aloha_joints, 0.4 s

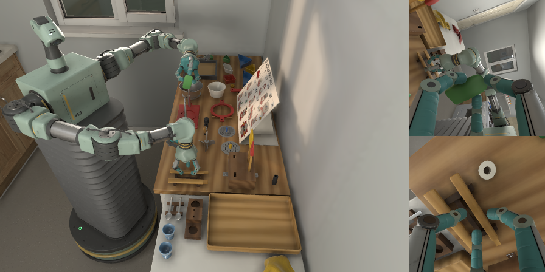R joints 87 -5 -96 56 -120 100 153, 564 77 40, 0 0 -100, 55 84 0, 38, tips 0 -27 147, 24 14 146, -24 14 146. L joints 108 94 -101 115 -27 48 -72, 435 315 340, 50 -86 -9, 25 4 97, 35, tips 0 22 146, 23 -14 146, -23 -14 146. Torso joints 371. Base. Camera 1027 -570 959, -37 64 -67, 87 50 0
[1.886, 1.648, -1.760, 2.003, -0.477, 0.830, -1.256, 0.24, 0.000, 0.022, 0.146, 0.023, -0.014, 0.146, -0.023, -0.014, 0.146, 1.516, -0.094, -1.682, 0.971, -2.094, 1.744, 2.678, 0.27, 0.000, -0.027, 0.147, 0.024, 0.014, 0.146, -0.024, 0.014, 0.146, 0.371, 0.000, 0.000, 0.000]

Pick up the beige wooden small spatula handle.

[1.886, 1.649, -1.759, 2.003, -0.477, 0.830, -1.256, 0.14, 0.000, 0.019, 0.145, 0.013, -0.011, 0.142, -0.013, -0.011, 0.142, 1.483, -0.101, -1.688, 0.952, -2.107, 1.713, 2.684, 0.28, 0.000, -0.028, 0.147, 0.024, 0.014, 0.146, -0.024, 0.014, 0.146, 0.371, 0.000, 0.000, 0.000]
